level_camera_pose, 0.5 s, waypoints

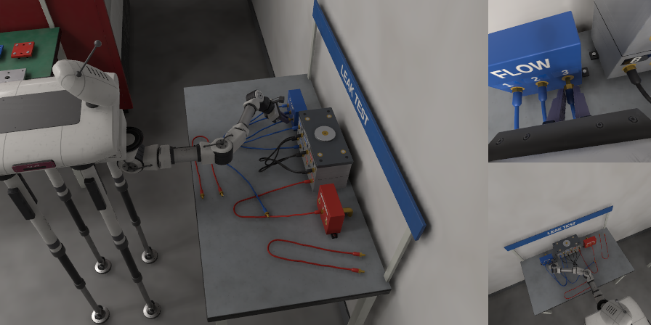R 179 1561 1589, 69 72 10, 16 -1 -99, 16. Base. Camera 1621, -1 76 64, 100 2 0
R545890647569572510516499401016 B500500500

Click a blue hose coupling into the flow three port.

R547890648569572510515500401000
